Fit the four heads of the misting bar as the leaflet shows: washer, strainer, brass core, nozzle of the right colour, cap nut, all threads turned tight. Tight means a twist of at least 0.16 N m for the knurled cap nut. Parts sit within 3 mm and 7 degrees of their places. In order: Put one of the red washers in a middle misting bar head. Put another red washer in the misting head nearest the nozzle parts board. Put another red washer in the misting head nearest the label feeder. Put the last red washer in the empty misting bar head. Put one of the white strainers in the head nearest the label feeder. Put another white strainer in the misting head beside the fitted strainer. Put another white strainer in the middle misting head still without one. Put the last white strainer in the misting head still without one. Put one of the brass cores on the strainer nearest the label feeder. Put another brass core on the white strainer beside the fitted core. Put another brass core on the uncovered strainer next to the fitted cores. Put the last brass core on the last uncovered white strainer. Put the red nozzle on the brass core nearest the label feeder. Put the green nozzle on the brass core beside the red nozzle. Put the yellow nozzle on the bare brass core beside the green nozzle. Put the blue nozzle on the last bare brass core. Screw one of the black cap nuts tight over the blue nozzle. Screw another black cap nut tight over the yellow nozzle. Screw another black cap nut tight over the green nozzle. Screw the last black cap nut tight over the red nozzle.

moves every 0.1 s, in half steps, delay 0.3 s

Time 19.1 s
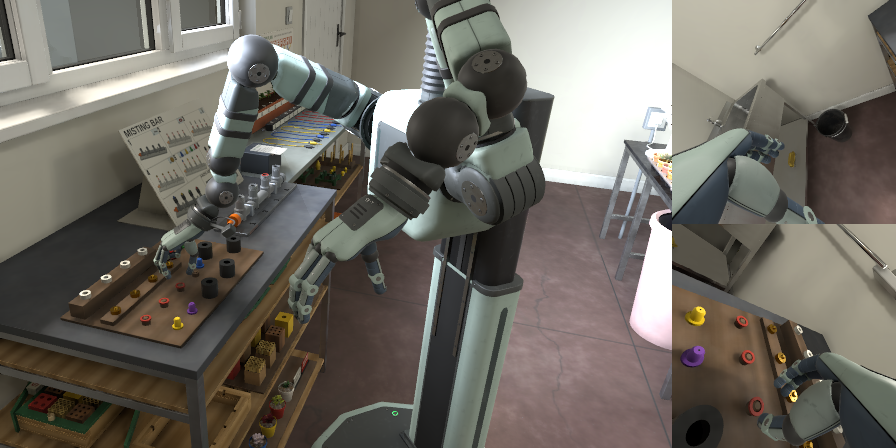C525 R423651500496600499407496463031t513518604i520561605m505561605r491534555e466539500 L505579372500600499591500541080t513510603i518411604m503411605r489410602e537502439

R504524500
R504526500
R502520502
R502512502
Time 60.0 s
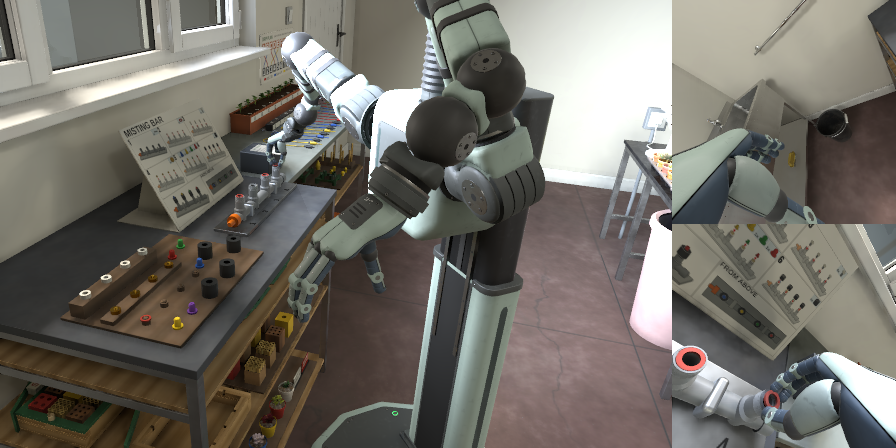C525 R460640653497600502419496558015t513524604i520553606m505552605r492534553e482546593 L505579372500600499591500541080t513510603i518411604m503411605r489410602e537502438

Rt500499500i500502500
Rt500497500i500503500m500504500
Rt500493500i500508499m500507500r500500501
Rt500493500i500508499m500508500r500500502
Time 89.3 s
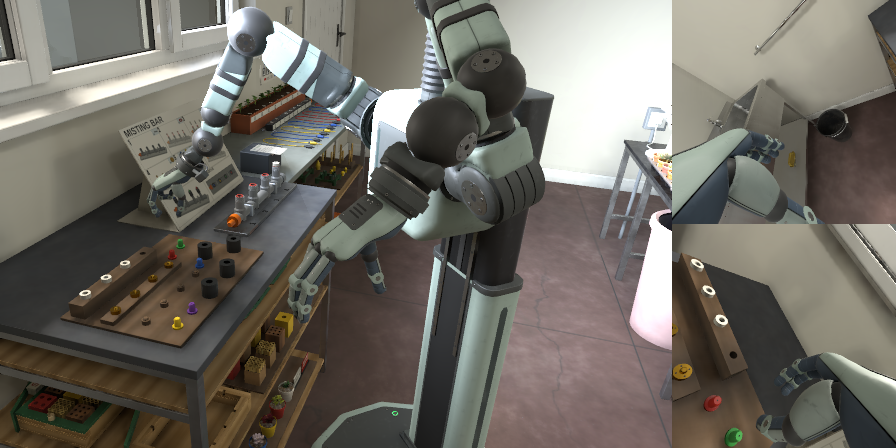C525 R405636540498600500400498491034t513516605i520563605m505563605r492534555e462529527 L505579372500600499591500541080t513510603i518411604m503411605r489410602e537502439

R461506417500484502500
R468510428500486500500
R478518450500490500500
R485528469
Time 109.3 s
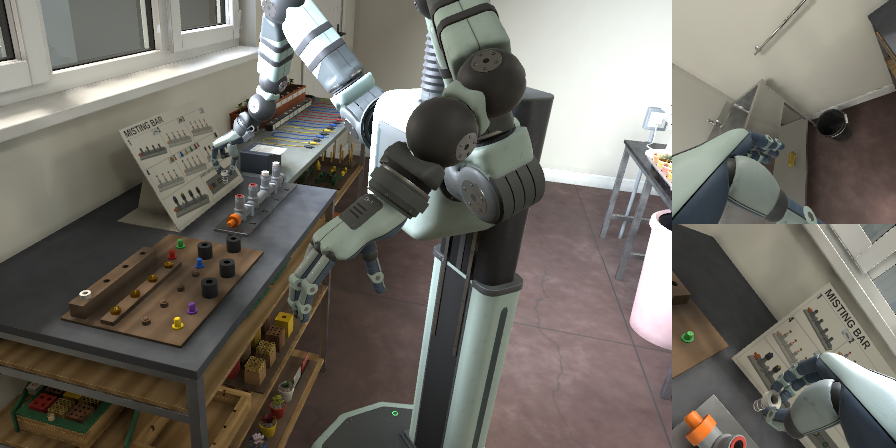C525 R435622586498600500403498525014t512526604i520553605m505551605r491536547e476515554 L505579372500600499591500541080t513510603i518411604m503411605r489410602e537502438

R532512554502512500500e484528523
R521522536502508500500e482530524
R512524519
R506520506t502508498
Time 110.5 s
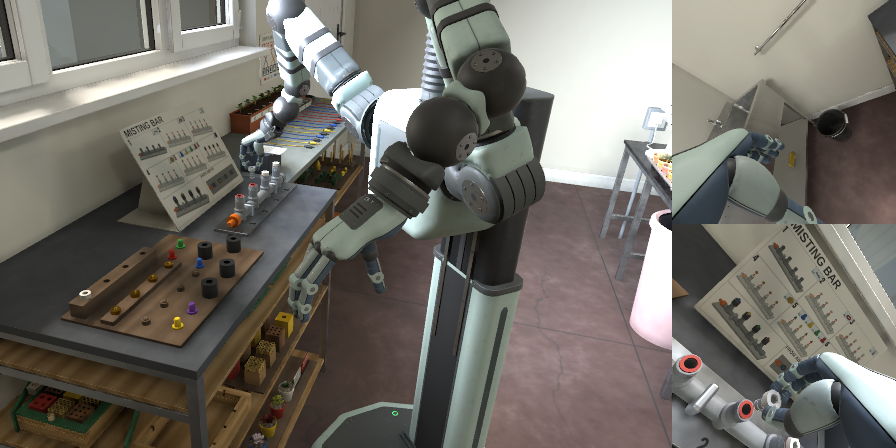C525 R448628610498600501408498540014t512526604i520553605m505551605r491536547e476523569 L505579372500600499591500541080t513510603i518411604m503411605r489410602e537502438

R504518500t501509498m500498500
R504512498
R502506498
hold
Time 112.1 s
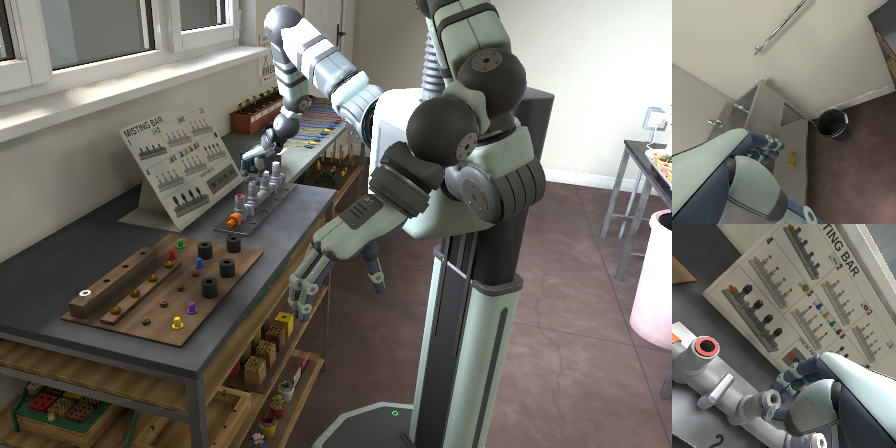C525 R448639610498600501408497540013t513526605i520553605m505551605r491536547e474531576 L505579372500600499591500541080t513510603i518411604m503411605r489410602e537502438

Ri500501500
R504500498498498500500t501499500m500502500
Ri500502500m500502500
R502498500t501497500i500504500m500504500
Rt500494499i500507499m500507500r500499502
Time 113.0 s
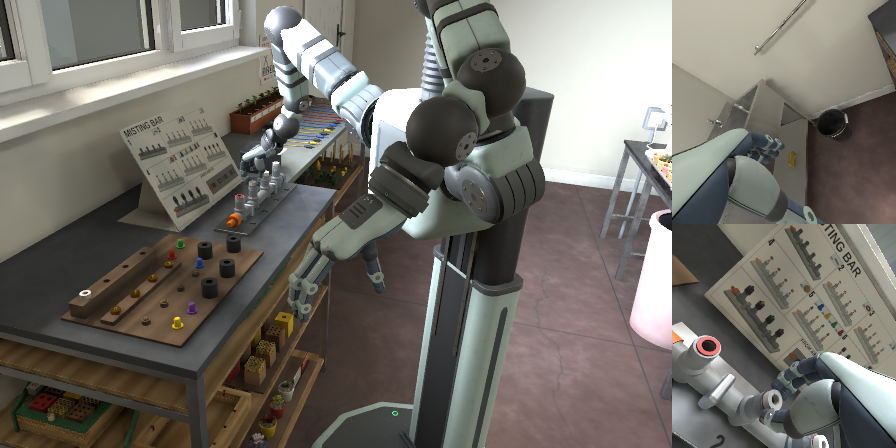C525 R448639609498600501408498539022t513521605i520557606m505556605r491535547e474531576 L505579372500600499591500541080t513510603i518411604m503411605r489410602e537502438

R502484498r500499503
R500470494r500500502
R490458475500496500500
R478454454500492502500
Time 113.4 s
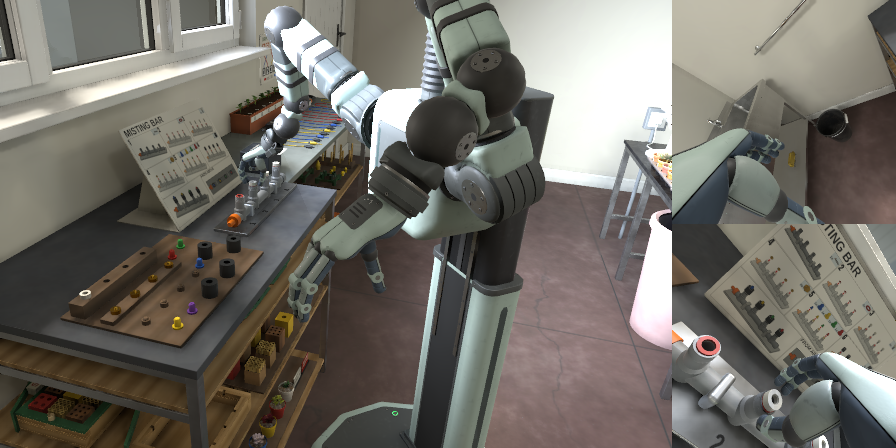C525 R448639610498600501408498539034t513516604i520563605m505562605r492534553e474531576 L505579372500600499591500541080t513510603i518411604m503411605r489410602e537502438

R466468430500488502500
R459486413500484500500
R454496405500484500500
R454496405500484500500
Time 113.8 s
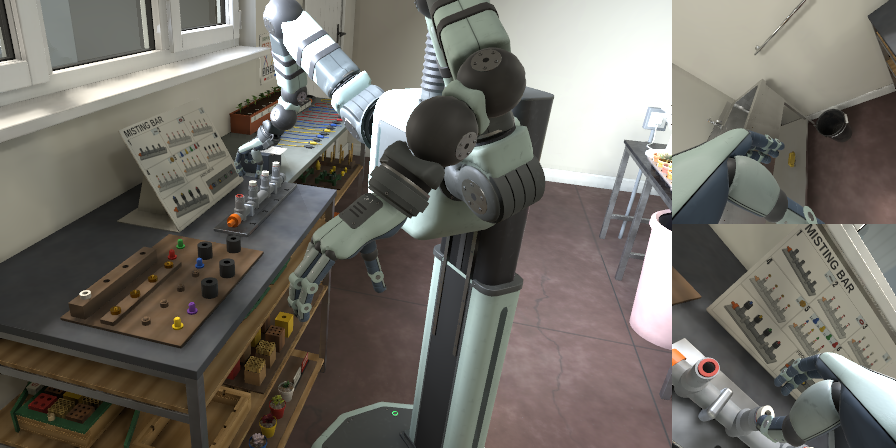C525 R445631604497600501407497536034t513516604i520563605m505562605r492534555e474524569 L505579372500600499591500541080t513510603i518411604m503411605r489410602e537502438

R454494405500484500500
R456494405500484500500
R456494405500482500500
R454496405498482500500
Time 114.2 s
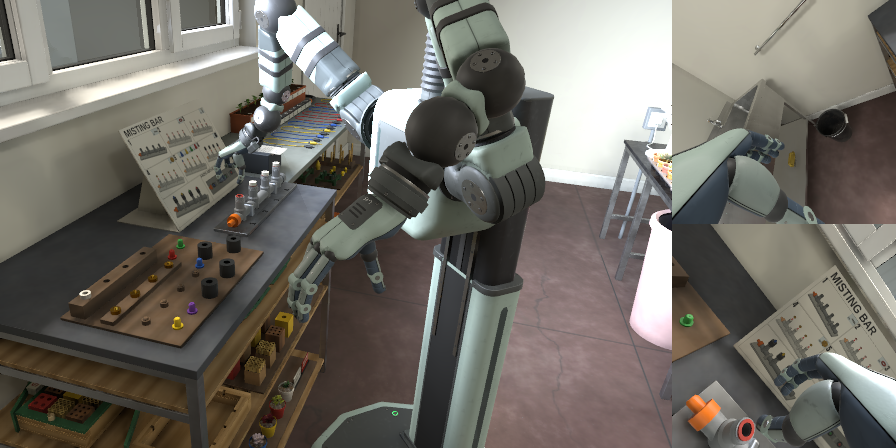C525 R435630584497600501403497524034t513516604i520563605m505562605r492534555e470521555 L505579372500600499591500541080t513510603i518411604m503411605r489410602e537502438

R452498405498484500500
R455498407500484500500
R454500405500484502500
R454502405500484502500
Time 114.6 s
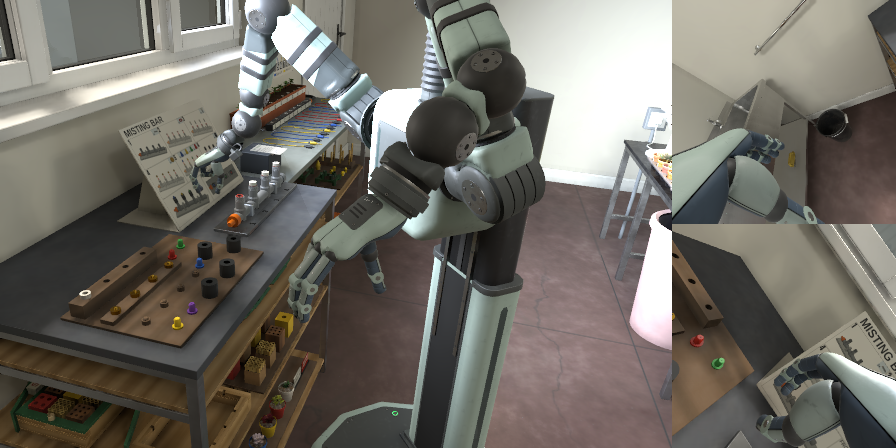C525 R425629563498600500401498511034t513516604i520563605m505562605r492534555e468520540 L505579372500600499591500541080t513510603i518411604m503411605r489410602e537502438

R455504407500482500500
R455506407500482500500
R455508407500484500500
R455512407498484500500
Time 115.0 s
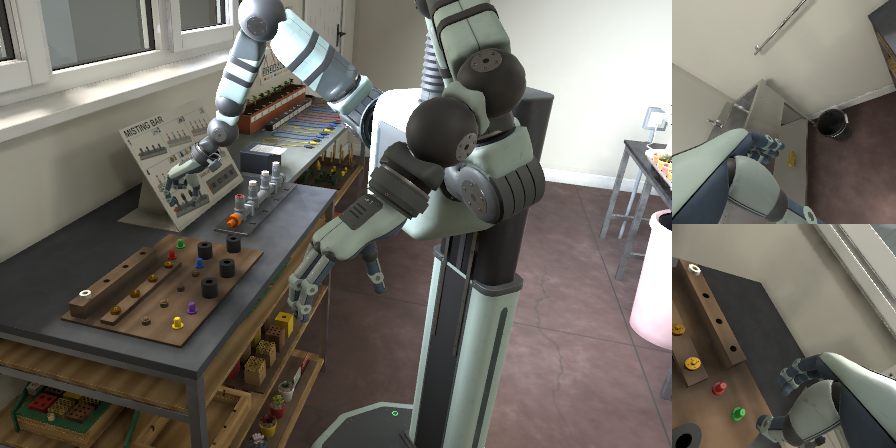C525 R414629542497600500400497499034t513516604i520563605m505562605r492534555e467522525 L505579372500600499591500541080t513510603i518411604m503411605r489410602e537502438

R455512407498484500500e493536456
R455512409500484502500
R455512407500482502500
R455512407500482500500
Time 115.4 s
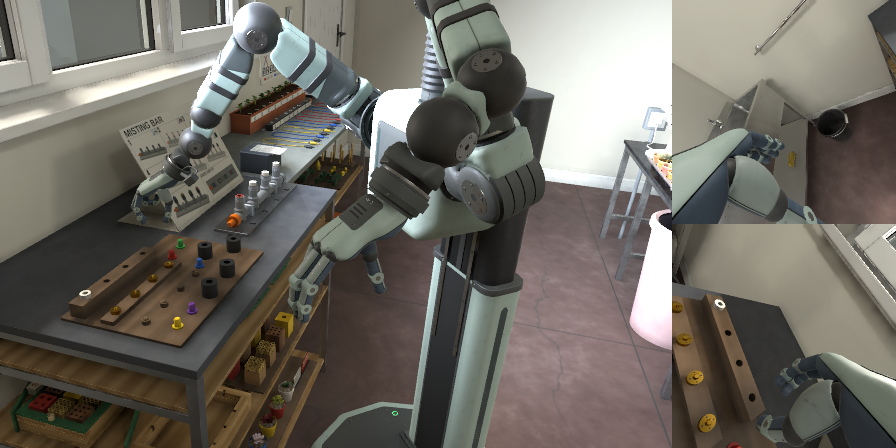C525 R403631521498600500401498486034t513516604i520563605m505562605r492534555e466527515 L505579372500600499591500541080t513510603i518411604m503411605r489410602e537502439

R457512409500484500500
R457512411500484502500
R460514421500486502500
R466516430498488500500
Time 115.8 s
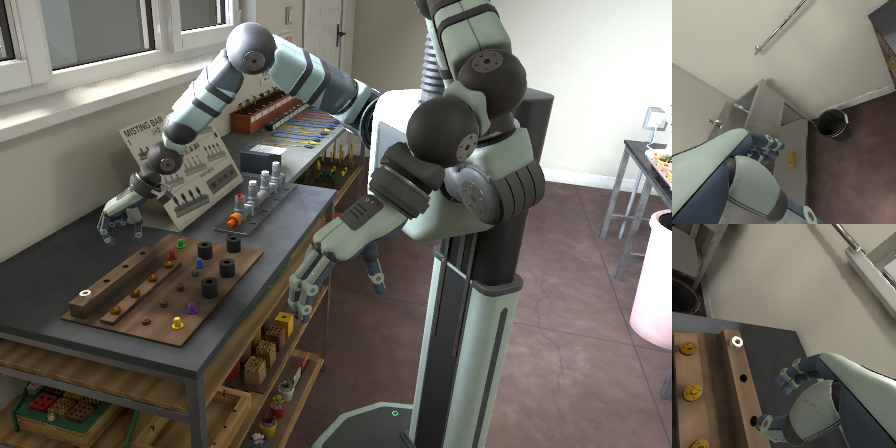C525 R393635500498600500404498473034t513516604i520563605m505562605r492534555e464536507 L505579372500600499591500541080t513510603i518411604m503411605r489410602e537502439

R476524450498490500500
R486530471500494502500
R495528488
R502520496
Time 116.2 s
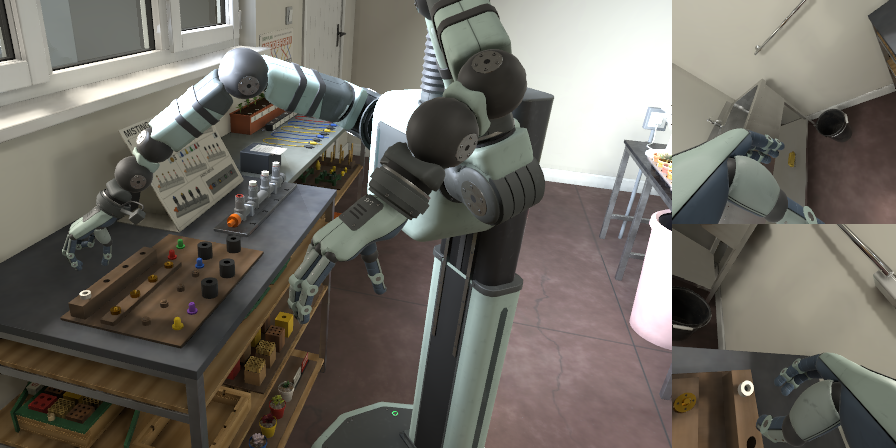C525 R384638482498600499407498463034t513516604i520563605m505562605r492534555e461546503 L505579372500600499591500541080t513510603i518411604m503411605r489410602e537502439

R502508500
R502502502
hold
hold
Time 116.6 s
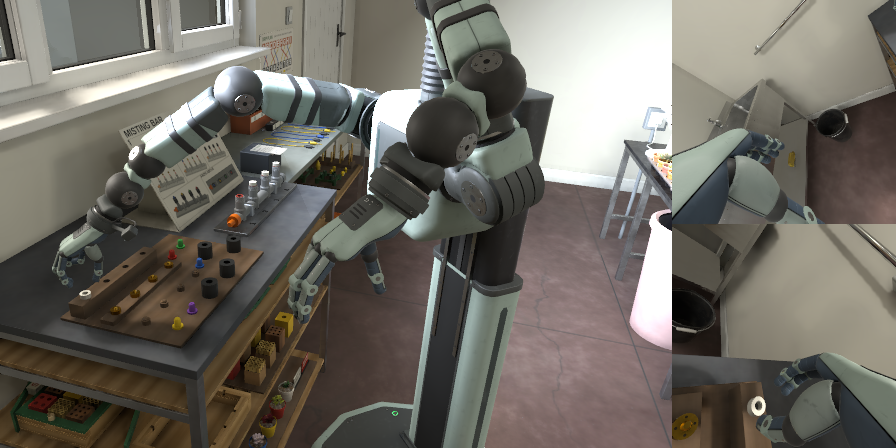C525 R382644477498600499408498461034t513516604i520563605m505562605r492534555e459553502 L505579372500600499591500541080t513510603i518411604m503411605r489410602e537502439

hold
hold
R502498504
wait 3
R502510500t500504500i500497500m500497500
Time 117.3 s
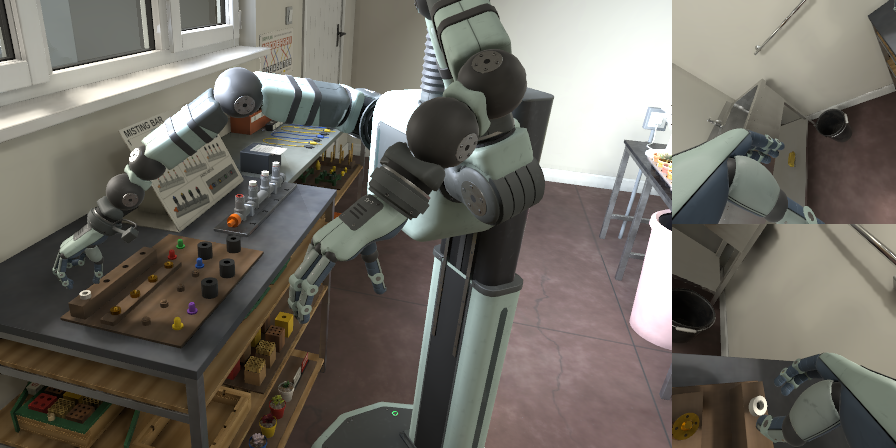C525 R382645478498600499408497461034t513516604i520563605m505562605r492534555e459554503 L505579372500600499591500541080t513510603i518411604m503411605r489410602e537502439

R502520500t500505500i500496500m500496500
R502524500t500504500i500496500
R502520500t500503500i499499500m500499500
R502516502t500507498i499497499m500497499r500500498
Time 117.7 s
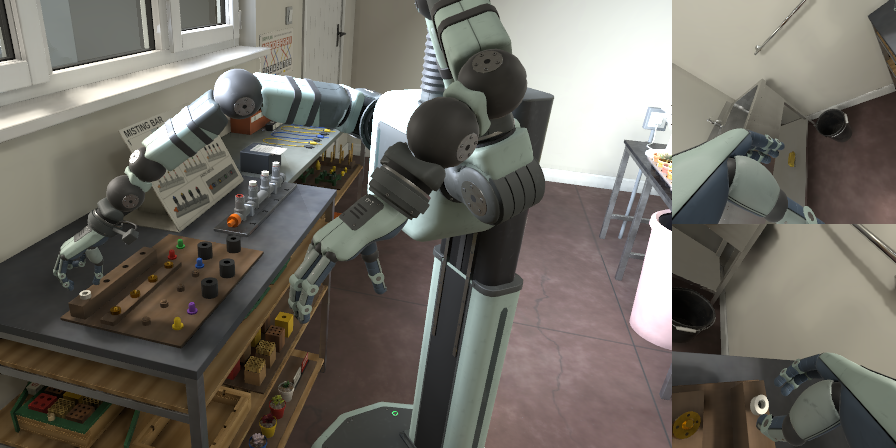C525 R382646478498600499408498461031t513517605i520562605m505561605r492534555e459554503 L505579372500600499591500541080t513510603i518411604m503411605r489410602e537502439

R502510502t500500499i500501500m499500500r500500501
Rt500503499i500498500m500498500r500499500
R502500500t500506499i500497500m500497499r500500498
Rt501509499i499495500m500495499
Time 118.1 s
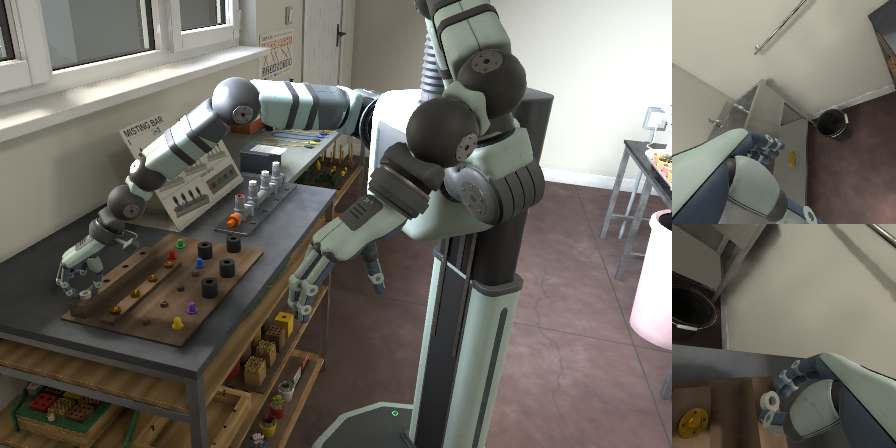C525 R382651477498600499408497461022t513523604i520558605m505558605r492534554e458558503 L505579372500600499591500541080t513510603i518411604m503411605r489410602e537502439

Rt500496501i500501500m500502500r500500501
Rt500494501m500503501
Rt500495501i501502500m500500501
R502500502500496500500t500498501i500502501m500496501
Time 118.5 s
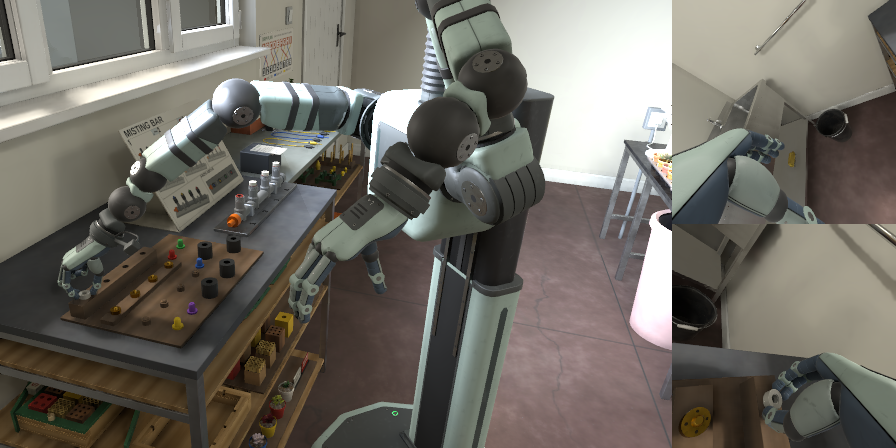C525 R382651477498600499408498461016t513526603i519556605m505554604r492534553e458559503 L505579372500600499591500541080t513510603i518411604m503411605r489410602e537502439

hold
R502502504500498500500i500501500m500495500
Rm500495500
Rm500495500
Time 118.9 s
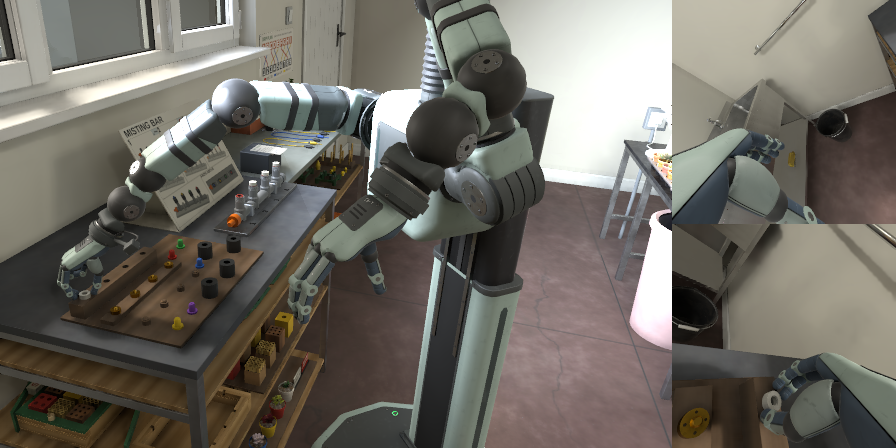C525 R382651477497600499409497459021t513523604i520559605m505555605r492534555e458559503 L505579372500600499591500541080t513510603i518411604m503411605r489410602e537502439

R502502502t500501500i500499500m500499500
Rt500506499i500497500m500499499r500500499
R504500502t500510497i499495499m500497497r500500497
Rt500511497i499495499m500496497
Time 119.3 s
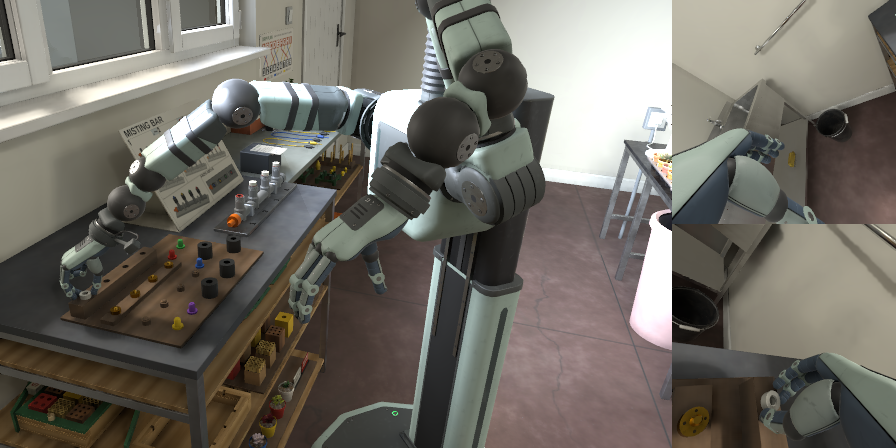C525 R382651477497600499409497459019t513523605i520559605m505550606r492534555e458559503 L505579372500600499591500541080t513510603i518411604m503411605r489410602e537502439

Rt500508498m500495498
Rt500503500i500499500m500496499r500500498
Rt500504499r500500498
Rt500505499r500500498
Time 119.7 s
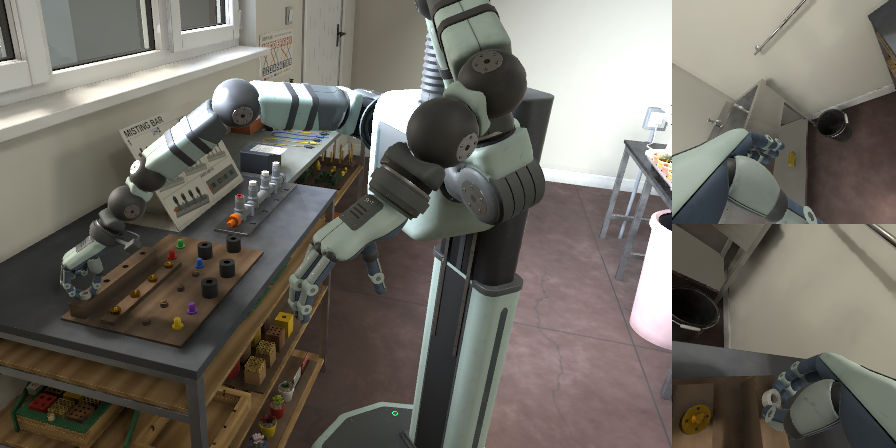C525 R382651478498600499409498459014t513526604i519555604m505550605r492534553e458559503 L505579372500600499591500541080t513510603i518411604m503411605r489410602e537502439

Rt500506499i500498500m500495499r500500498
Rr500500498
R500498502t500507498m499495498r500501498
Rt500509497i500498499m499494497
Rt500508498m500495498r500501499
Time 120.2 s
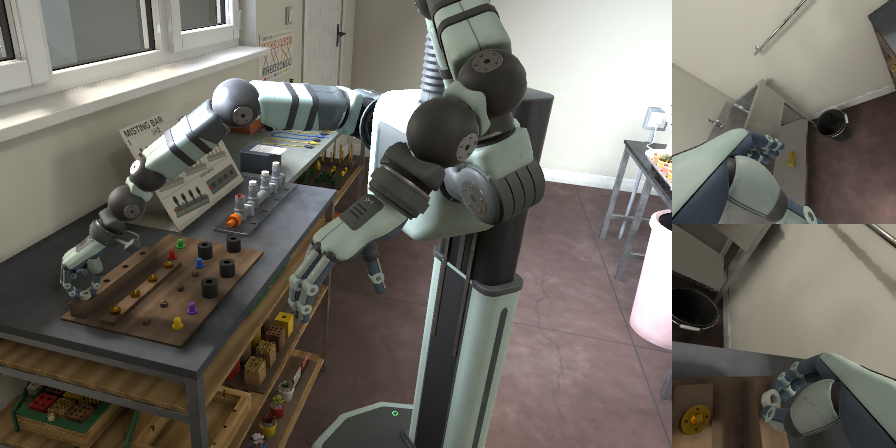C525 R382651477498600499409497459014t513526604i519554605m506550605r492534550e458559503 L505579372500600499591500541080t513510603i518411604m503411605r489410602e537502439

R500496502t500506498i500499499m500496498r500501499
R500486502i500499500
R502470502r500501499
R504446504
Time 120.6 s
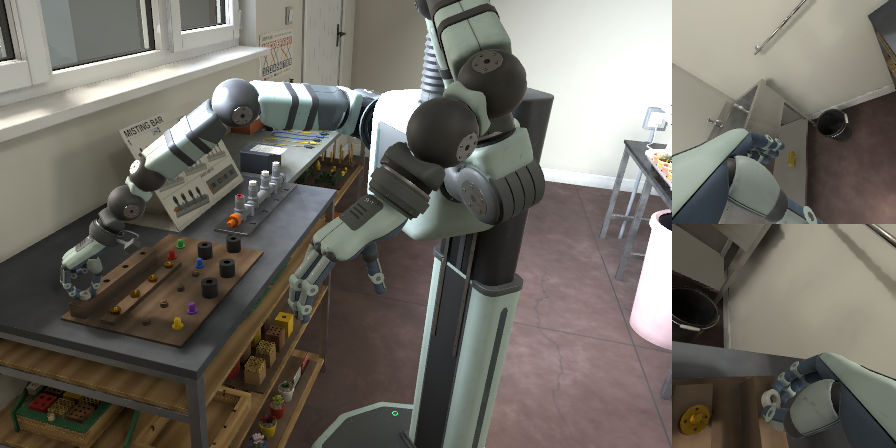C525 R382651478498600499409498459013t513526604i519554604m505549605r492535548e458559503 L505579372500600499591500541080t513510603i518411604m503411605r489410602e537502439

R507428511
R521430536500506500500
R537444563500512500500
R547460581498514500500
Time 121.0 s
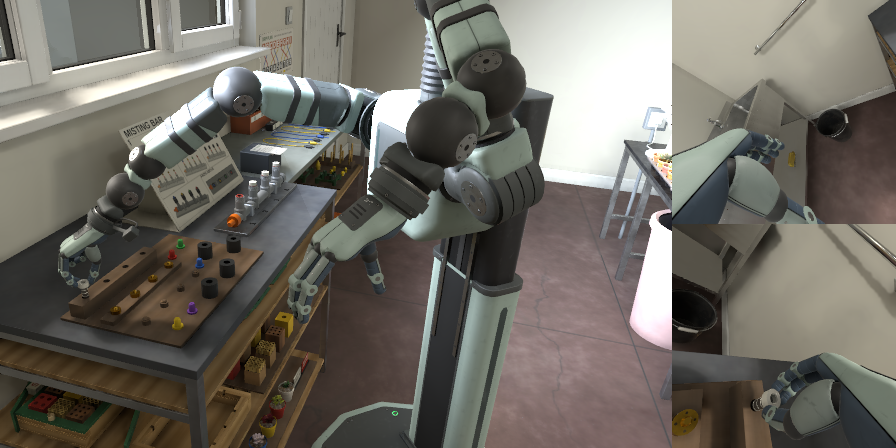C525 R382642478497600499409497459013t513526604i520554605m505549605r492536547e459554503 L505579372500600499591500541080t513510603i518411604m503411605r489410602e537502439

R549472588498516498500e519448515
R549478590500518498500e519456515
R549480588502516500500
R551478590500516500500
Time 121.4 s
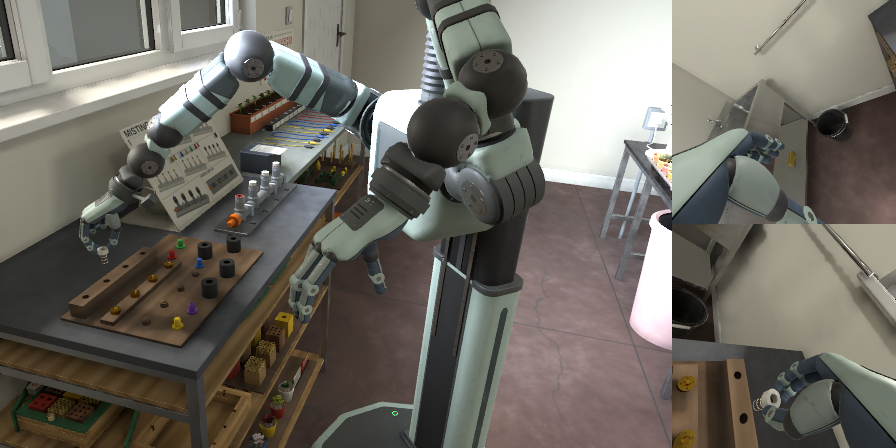C525 R390631493497600499406497467013t513526604i520554605m505549605r492536547e464538506 L505579372500600499591500541080t513510603i518411604m503411605r489410602e537502439

R551478590500516500500
R551480592500516500500
R549482590500516498500
R549486590500516498500
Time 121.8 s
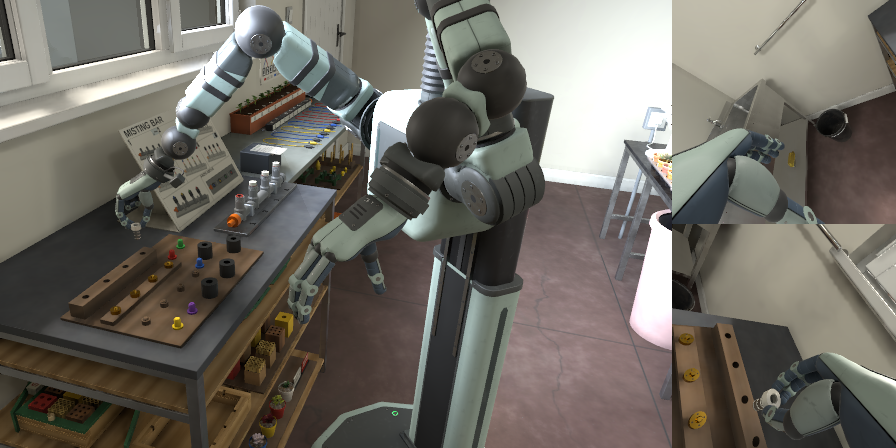C525 R401627512497600499402497479013t513526604i520554605m505549605r492536547e468527510 L505579372500600499591500541080t513510603i518411604m503411605r489410602e537502439

R551488592500518500500
R551490590500518500500
R551492590502516500500
R551494592502516500500
